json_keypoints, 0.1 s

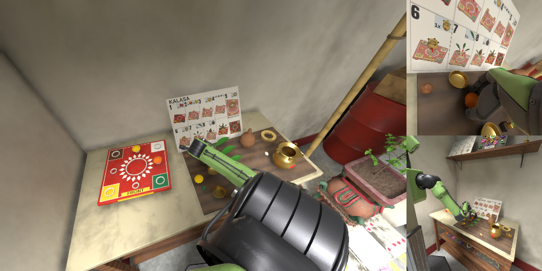R 421 -463 793, 0 0 -100, 23 -97 0, 36, tips 15 21 125, 24 72 125, 6 71 126, -10 40 66. Base. Head -50 45. Camera 102 -63 1471, 46 -54 -71, -77 -64 0
{"arm": {"points": [420.5, -462.7, 912.9, 414.2, -435.5, 792.9, 426.8, -489.7, 792.9], "thumb": [15.3, 20.6, 124.6], "index": [23.7, 71.7, 125.2], "middle": [6.0, 70.8, 125.9], "ring": [-10.0, 40.0, 65.7]}, "base": [0.0, 0.0, 0.000], "head": [-0.872, 0.784]}

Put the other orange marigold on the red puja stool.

{"arm": {"points": [420.7, -462.4, 913.3, 414.6, -436.1, 793.3, 426.8, -488.8, 793.3], "thumb": [15.3, 19.6, 124.6], "index": [23.7, 67.8, 125.7], "middle": [6.0, 70.5, 125.7], "ring": [-10.0, 39.8, 65.0]}}
